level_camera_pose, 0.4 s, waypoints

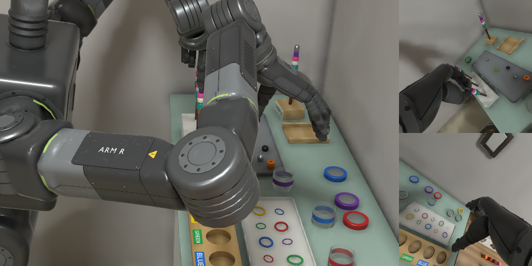R 165 529 986, 0 100 0, 100 0 7, 96, tips 15 -12 123, 21 106 124, 4 106 125, -13 107 122, -28 104 102. L 32 621 1363, -1 100 0, -19 -1 -98, 5, tips 15 -37 124, 24 -55 126, 6 -60 126, -10 -41 62, -21 -40 56. Base. Camera 1584, 2 48 88, 100 -4 0
R541632497500600500600500507096t500500500i500500500m500500500r500500500l500500500 L508655591499600500481499402005t500500500i500500500m500500500r500500500l500500500 B500500500

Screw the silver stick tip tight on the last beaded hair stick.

L508655591499600499418499442000t500490497i499504498m500506498r500499496l500499497
